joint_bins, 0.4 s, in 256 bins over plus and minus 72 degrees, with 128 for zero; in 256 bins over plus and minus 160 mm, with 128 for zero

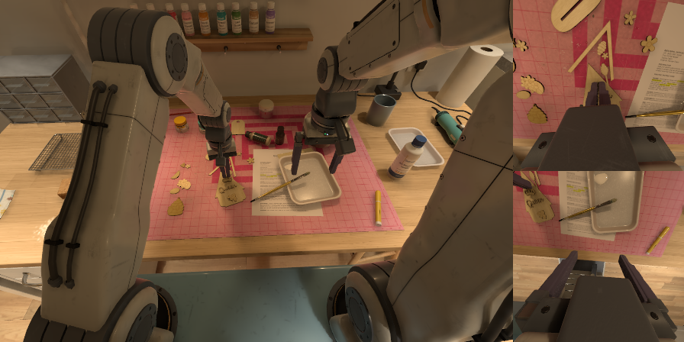R joints -6 5 128 0 48 6, 580 -153 209, 0 0 -100, 0 -100 0, 80. L joints -14 46 102 1 32 23, 715 76 32, 0 -1 -100, 17 -99 1, 2. Torso joints 648. Camera 236 -3 634, 63 -3 -78, -4 -100 0

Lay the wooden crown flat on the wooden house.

128 128 128 128 128 128 255 129 128 129 128 127 132 13 128
